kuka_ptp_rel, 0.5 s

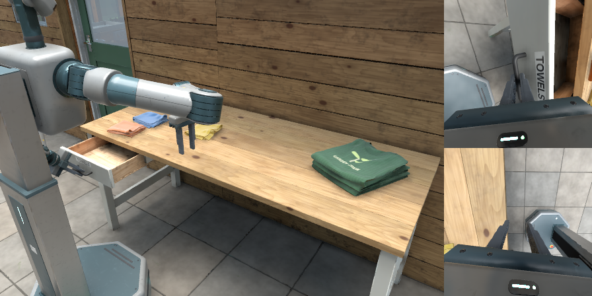R joints 70 75 -87 135 75 -83 -21, 393 -372 941, -1 0 -100, -99 14 1, 50. L joints 26 46 -128 126 -40 -94 30, 225 248 691, 66 -1 -75, 75 1 66, 12. Torso joints 785. Base. Camera -569 -1301 1648, 70 54 -47, 60 -80 -3

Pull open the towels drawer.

L: PTP_REL {A1 -1.60, A2 -0.14, A3 -0.22, A4 -0.15, A5 -1.44, A6 -0.92, A7 0.08}
L: GRIP(0.0)
